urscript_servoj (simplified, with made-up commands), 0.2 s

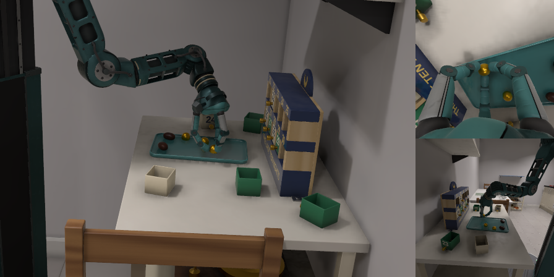R joints -58 15 84 -51 -89 -102, 389 281 41, 19 -8 -98, -90 39 -21, 20, tips 0 -19 152, 15 8 152, -17 10 153. Torso joints 783. Base. Camera 1025 -971 583, -43 83 -35, 87 48 7
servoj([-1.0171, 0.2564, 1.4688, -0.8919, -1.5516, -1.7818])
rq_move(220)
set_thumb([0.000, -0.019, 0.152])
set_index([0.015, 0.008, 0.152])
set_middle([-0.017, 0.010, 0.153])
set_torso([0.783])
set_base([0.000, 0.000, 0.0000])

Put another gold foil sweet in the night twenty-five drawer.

servoj([-0.8597, 0.2819, 1.5242, -0.8121, -1.5303, -1.9258])
rq_move(245)
set_thumb([0.000, -0.013, 0.150])
set_index([0.009, 0.005, 0.149])
set_middle([-0.009, 0.006, 0.149])
set_base([0.000, 0.000, 0.0004])
